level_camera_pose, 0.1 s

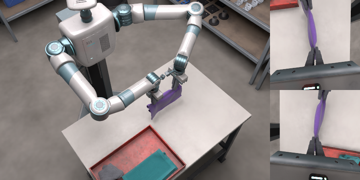R 30 1533 972, 2 100 8, 62 5 -79, 5. L 168 1533 1078, -9 100 0, -61 -5 79, 6. Base. Camera 1690, -5 82 57, 100 6 0
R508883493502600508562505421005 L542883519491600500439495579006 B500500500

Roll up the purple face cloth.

R508883493502600508562505421000 L542883519491600500439495579000
